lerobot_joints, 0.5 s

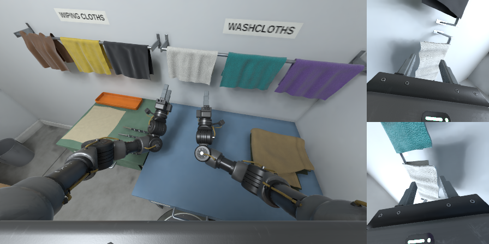R joints 30 8 -65 77 69 5 -75, 655 -114 1053, 86 -5 52, 51 -9 -86, 59. L joints 48 13 -93 65 72 -5 -42, 699 82 1059, 82 -24 51, -50 10 86, 60. Torso joints 795. Base. Head 0 50. Camera 127 0 1486, 64 0 -77, 0 -100 0
{"right_j1.pos": 30.5, "right_j2.pos": 7.6, "right_j3.pos": -65.2, "right_j4.pos": 76.6, "right_j5.pos": 68.8, "right_j6.pos": 5.2, "right_j7.pos": -74.8, "right_grip.pos": 53, "left_j1.pos": 48.2, "left_j2.pos": 13.3, "left_j3.pos": -93.0, "left_j4.pos": 65.0, "left_j5.pos": 71.7, "left_j6.pos": -4.8, "left_j7.pos": -42.4, "left_grip.pos": 55, "t1.pos": 795.0, "forward.pos": 0.0, "left.pos": 0.0, "turn_left.pos": 0.0, "pan.pos": 0.0, "tilt.pos": 50.5}

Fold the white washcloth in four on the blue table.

{"right_j1.pos": 33.9, "right_j2.pos": 5.9, "right_j3.pos": -62.2, "right_j4.pos": 68.9, "right_j5.pos": 65.2, "right_j6.pos": 5.9, "right_j7.pos": -70.1, "right_grip.pos": 53, "left_j1.pos": 50.1, "left_j2.pos": 8.5, "left_j3.pos": -89.3, "left_j4.pos": 53.7, "left_j5.pos": 66.9, "left_j6.pos": -2.3, "left_j7.pos": -36.5, "left_grip.pos": 55, "t1.pos": 794.9, "forward.pos": 0.0, "left.pos": 0.0, "turn_left.pos": 0.0, "pan.pos": 0.1, "tilt.pos": 50.5}
